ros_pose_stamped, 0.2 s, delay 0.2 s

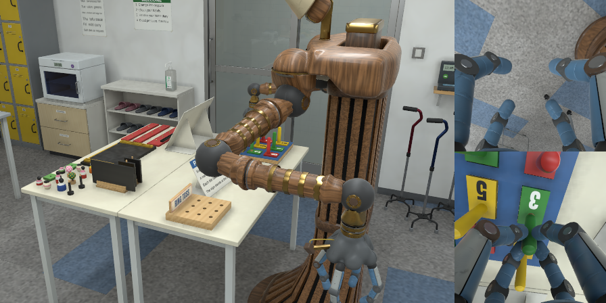R 531 -596 891, 2 -1 -100, 56 83 0, 15, tips 0 -18 178, 16 0 178, 0 17 178, -19 0 178. L -225 737 996, 0 0 -100, 97 -23 0, 80, tips 0 49 179, 49 0 179, 0 -50 179, -50 0 179. Base. Camera -312 1719 1755, 37 -85 -37, -92 -40 1
right_pose: {position: {x: 0.5309, y: -0.5960, z: 0.8907}, orientation: {x: 0.295, y: 0.955, z: -0.002, w: 0.010}}
right_gripper: {position: 0.0151}
right_thumb: {thumb_x: 0.0000, thumb_y: -0.0177, thumb_z: 0.1779}
right_index: {index_x: 0.0160, index_y: 0.0003, index_z: 0.1779}
right_middle: {middle_x: -0.0002, middle_y: 0.0170, middle_z: 0.1777}
right_ring: {ring_x: -0.0189, ring_y: -0.0002, ring_z: 0.1781}
left_pose: {position: {x: -0.2254, y: 0.7373, z: 0.9958}, orientation: {x: -0.783, y: -0.622, z: 0.001, w: 0.002}}
left_gripper: {position: 0.0796}
left_thumb: {thumb_x: 0.0000, thumb_y: 0.0495, thumb_z: 0.1790}
left_index: {index_x: 0.0491, index_y: 0.0000, index_z: 0.1788}
left_middle: {middle_x: 0.0000, middle_y: -0.0497, middle_z: 0.1789}
left_ring: {ring_x: -0.0497, ring_y: 0.0000, ring_z: 0.1789}
base: {forward: 0.0000, left: 0.0000, turn_left: 0.000}

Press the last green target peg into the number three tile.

right_pose: {position: {x: 0.5313, y: -0.5961, z: 0.8724}, orientation: {x: 0.295, y: 0.955, z: -0.002, w: 0.009}}
right_gripper: {position: 0.0001}
right_thumb: {thumb_x: 0.0000, thumb_y: 0.0015, thumb_z: 0.1659}
right_index: {index_x: -0.0132, index_y: 0.0003, index_z: 0.1577}
right_middle: {middle_x: -0.0002, middle_y: -0.0115, middle_z: 0.1582}
right_ring: {ring_x: 0.0110, ring_y: -0.0003, ring_z: 0.1582}
left_pose: {position: {x: -0.2253, y: 0.7374, z: 0.9956}, orientation: {x: -0.783, y: -0.622, z: 0.001, w: 0.002}}
left_gripper: {position: 0.0795}
left_thumb: {thumb_x: 0.0000, thumb_y: 0.0493, thumb_z: 0.1796}
left_index: {index_x: 0.0495, index_y: 0.0000, index_z: 0.1789}
left_middle: {middle_x: 0.0000, middle_y: -0.0494, middle_z: 0.1789}
left_ring: {ring_x: -0.0494, ring_y: 0.0000, ring_z: 0.1789}
base: {forward: 0.0000, left: 0.0001, turn_left: 0.000}
